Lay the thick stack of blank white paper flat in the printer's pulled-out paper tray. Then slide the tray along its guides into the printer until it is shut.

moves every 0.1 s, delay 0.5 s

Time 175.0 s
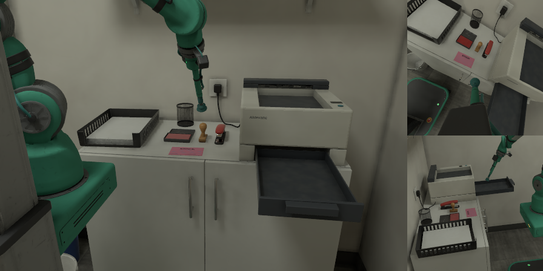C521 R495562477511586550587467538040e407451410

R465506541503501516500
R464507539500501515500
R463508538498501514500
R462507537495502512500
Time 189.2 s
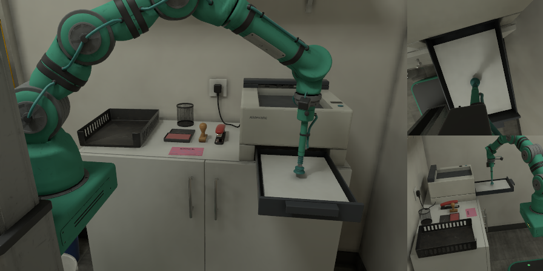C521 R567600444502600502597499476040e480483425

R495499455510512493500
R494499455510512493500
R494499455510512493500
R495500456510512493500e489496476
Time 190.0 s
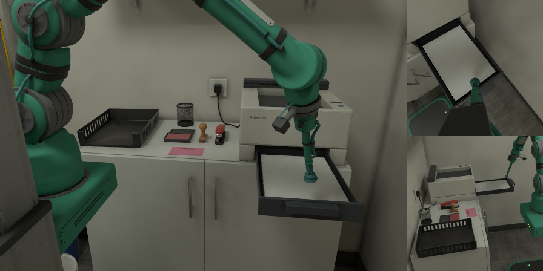C521 R563590410528592527581492442040e461467401

R500531496508509494500
R500527502505508495500
R500517504503506497500
R500507503502503498500
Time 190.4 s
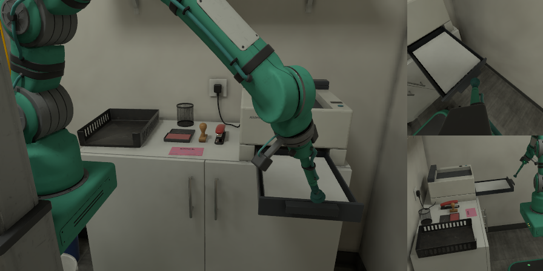C521 R561592391543583534568494427040e457467390

hold
hold
hold
hold
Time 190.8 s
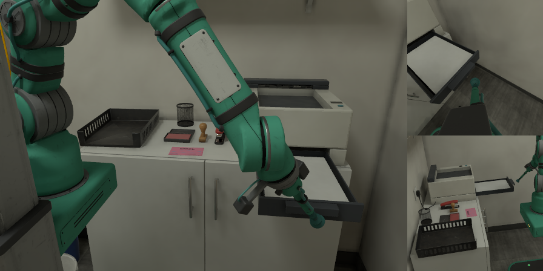C521 R560604387554575537558498418040e460475385

hold
R500499502
hold
R500499502
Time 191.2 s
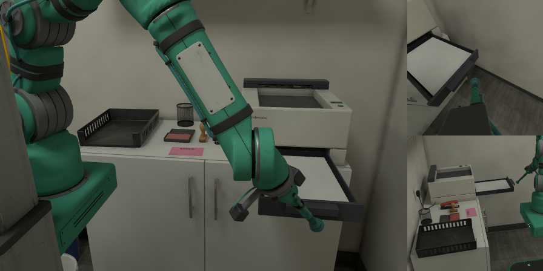C521 R561606388557574537555499417040e460476385

hold
hold
hold
R500499506
R501500512
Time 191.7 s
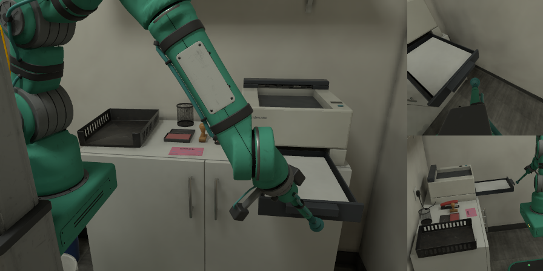C521 R561606388557574537555499417040e460476385

R501500515500499500500
R501500517501499501500
R502500519
R503500522501499500500
R503499529502499500500
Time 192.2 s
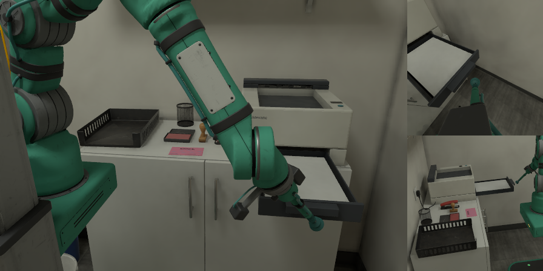C521 R561606390557574537555499417040e460476386

R504500536502498501500
R505500542502498501500
R506500546502498500500
R506499547502497500500
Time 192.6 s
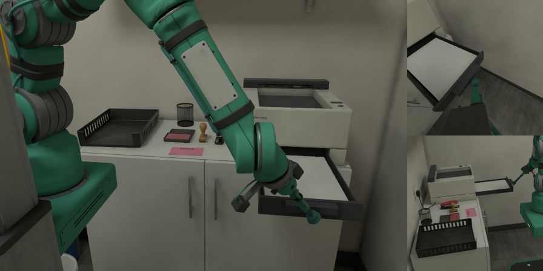C521 R562607397556574538556500417040e461476389

R506500546502497501500
R506500546503498501500
R506499546503498501500
R505500546502498501500e508504518
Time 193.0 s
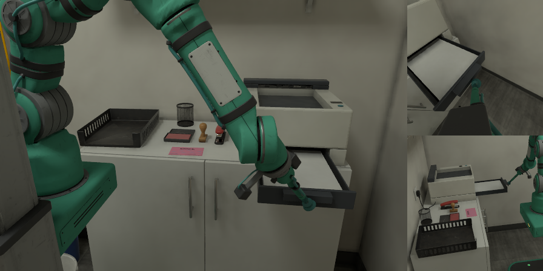C521 R564607411554573541558503418040e462477395

R506500546502498500500e508504519
R506500546503498500500e508506518
R505500545503498501500e508507518
R505499544502497501500e507507518
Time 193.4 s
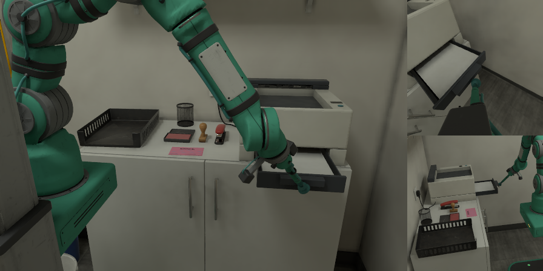C521 R567607432552572545561506421040e465478403

R505499541502497500500e507507517
R504499534502498500500e506506515
R503499527e504505512
R503499520501500500500e503504509
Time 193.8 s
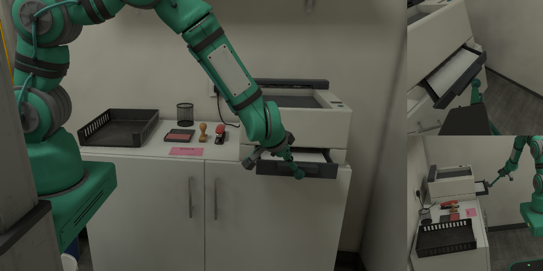C521 R569607452550571549563509423040e468480411

R502499515e502503506
R501499511e502502505
R500499510e502501505
R500499506
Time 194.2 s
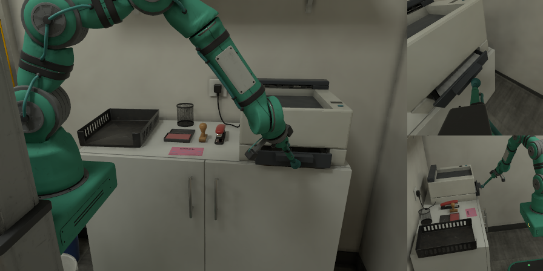C521 R572607469547570553565512425040e471483419

hold
hold
R497497498
R495494492
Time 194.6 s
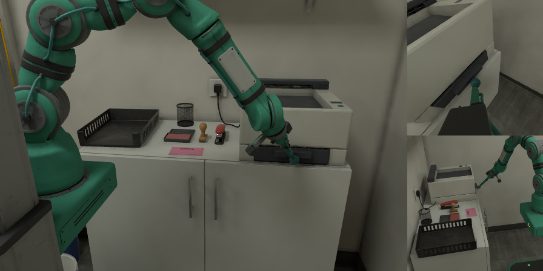C521 R573607477547570554565513426040e472484422

R492491484
R490488477
R487484471
R485482468
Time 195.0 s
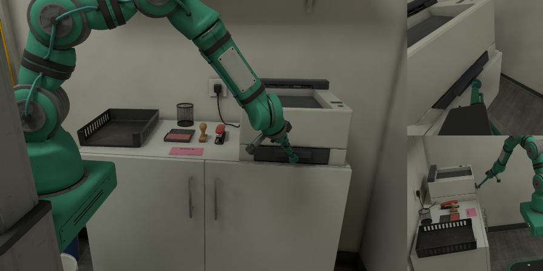C521 R573607478547570554565513426040e472484423

R487483470
R489487475
R492491482
R494493488
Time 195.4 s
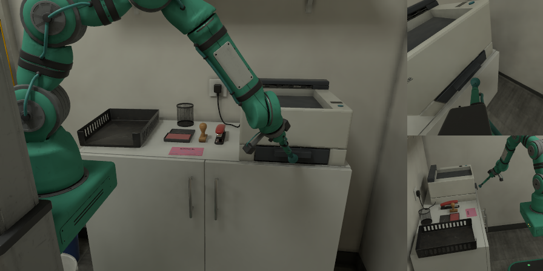C521 R570604471547570554565513426040e469480419

hold
R499498499
hold
hold
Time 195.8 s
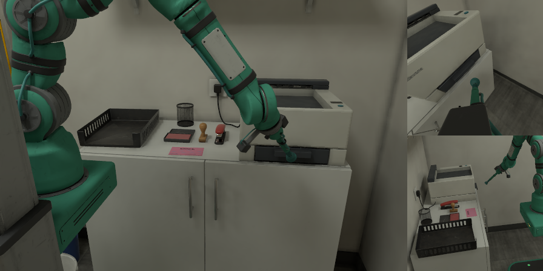C521 R564597458548569554565513425040e462473413

hold
hold
R500499500
hold
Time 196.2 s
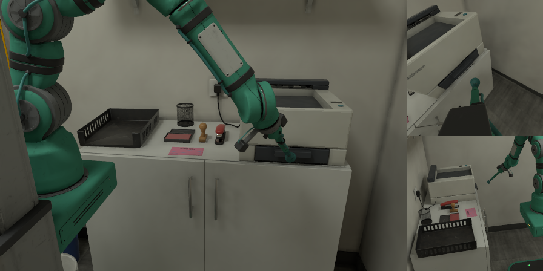C521 R563595455547570554565513426040e461472411

hold
hold
hold
hold
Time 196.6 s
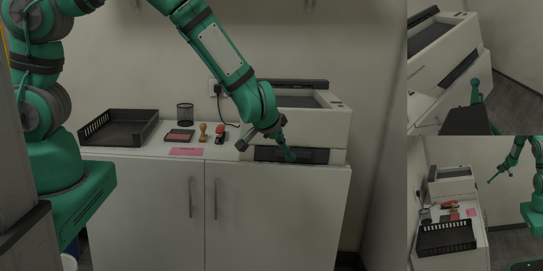C521 R563595455547570554565513426040e461472411

hold
hold
hold
hold
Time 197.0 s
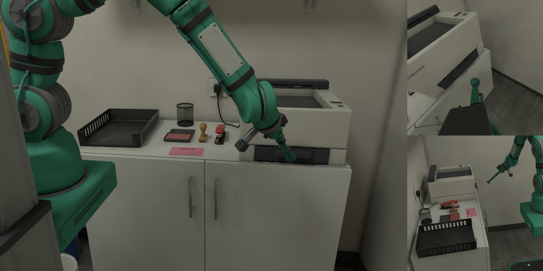C521 R563595455547570554565513426040e461472411

done
